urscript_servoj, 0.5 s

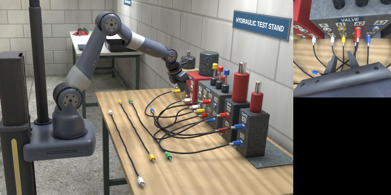R joints -10 36 76 6 38 -12, 648 121 184, 47 15 -87, 31 -95 0, 36. Torso joints 515. Base. Camera 50 -1508 694, 23 93 -30, 97 -23 2
servoj([-0.1781, 0.6272, 1.3287, 0.1072, 0.6714, -0.2043])
rq_move(171)
set_torso([0.515])
set_base([0.000, 0.000, 0.0000])

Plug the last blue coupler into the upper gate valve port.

servoj([-0.2660, 0.6092, 1.4362, 0.3383, 0.6431, -0.6375])
set_base([0.000, 0.000, -0.0002])
